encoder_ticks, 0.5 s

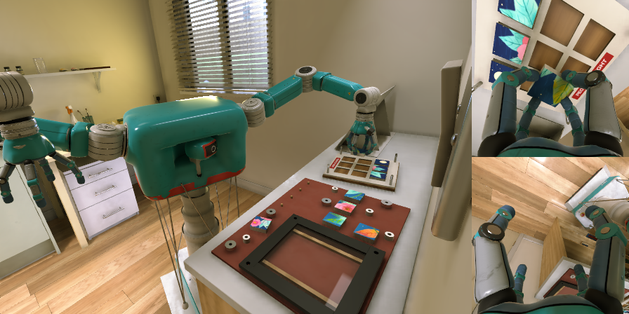R joints 86 119 -49 129 126 -101 -51, 272 -410 233, 0 1 -100, 0 100 1, 120, tips 0 -67 123, 66 0 123, 0 66 123, -66 0 123. L joints 79 116 -86 100 -72 77 -85, 338 606 84, 0 0 -100, 11 -99 0, 46, tips 0 30 123, 29 0 123, 0 -30 123, -30 0 123. Torso joints 285. Base. Camera 899 -249 472, -82 42 -38, 49 87 -8
3024,3398,1486,3517,3487,895,1464,120,0,-67,123,66,0,123,0,66,123,-66,0,123,2952,3372,1071,3189,1231,2924,1084,46,0,30,123,29,0,123,0,-30,123,-30,0,123,285,0,0,2048

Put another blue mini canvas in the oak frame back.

3024,3398,1486,3517,3487,895,1464,120,0,-67,123,66,0,124,0,66,124,-66,0,124,2896,3343,1026,3079,1256,2855,1044,32,0,19,119,13,0,117,0,-14,117,-15,0,117,285,0,0,2048
